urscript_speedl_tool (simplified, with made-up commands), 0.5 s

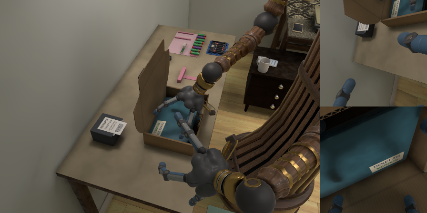R 67 891 814, -48 87 -7, -87 -49 -12, 195, tips 0 -111 178, 110 0 179, 0 110 179, -110 0 179. L 60 678 448, -48 53 70, 87 14 48, 115, tips 0 68 179, 140 0 163, 0 -67 179, -146 0 157. Base. Camera 1776, -1 71 71, 100 1 0

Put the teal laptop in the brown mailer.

right: speedl(in_tool([-0.001, -0.015, 0.039, 0.23, 0.01, 0.00]), a=5)
right: rq_move(14)
right: set_thumb([0.000, 0.002, 0.000])
right: set_index([0.000, 0.000, 0.000])
right: set_middle([0.000, 0.000, 0.000])
right: set_ring([0.000, 0.000, 0.000])
left: speedl(in_tool([0.000, 0.000, 0.000, 0.00, 0.00, 0.00]), a=5)
left: rq_move(105)
left: set_thumb([0.000, 0.000, 0.000])
left: set_index([0.000, 0.000, 0.000])
left: set_middle([0.000, 0.000, 0.000])
left: set_ring([0.000, 0.000, 0.000])
set_base([0.000, 0.000, 0.000])
